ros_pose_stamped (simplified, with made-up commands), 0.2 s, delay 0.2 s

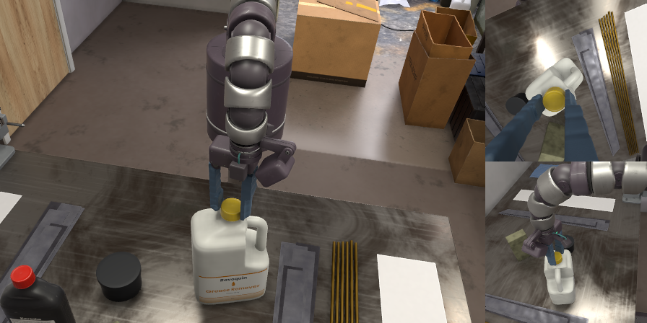R 692 10 1182, 1 2 -100, 31 95 2, 50. Camera 1402 9 1951, -75 -1 -66, -5 100 5
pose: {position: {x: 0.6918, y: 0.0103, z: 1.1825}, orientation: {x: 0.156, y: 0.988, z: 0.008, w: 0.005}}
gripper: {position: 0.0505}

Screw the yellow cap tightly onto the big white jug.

pose: {position: {x: 0.7073, y: -0.0034, z: 1.1785}, orientation: {x: 0.528, y: 0.849, z: 0.003, w: 0.011}}
gripper: {position: 0.0412}
